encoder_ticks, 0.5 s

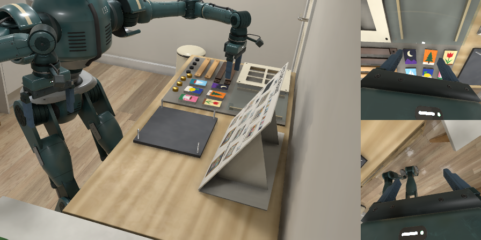R joints 87 76 -69 130 -80 104 -126, 327 -302 975, 0 -1 -100, 0 -100 1, 110. L joints 74 80 -69 98 88 -96 30, 412 462 913, 0 -1 -100, 23 -97 1, 90. Torso joints 330. Base. Camera 1136 -782 1504, -53 68 -51, 76 64 7
3036,2916,1259,3522,1143,3235,619,110,2890,2960,1264,3159,3055,961,2389,90,330,0,0,2048

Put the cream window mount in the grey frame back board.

3037,2915,1259,3522,1143,3235,620,110,2848,3008,1273,2948,3050,1004,2193,90,330,0,0,2048
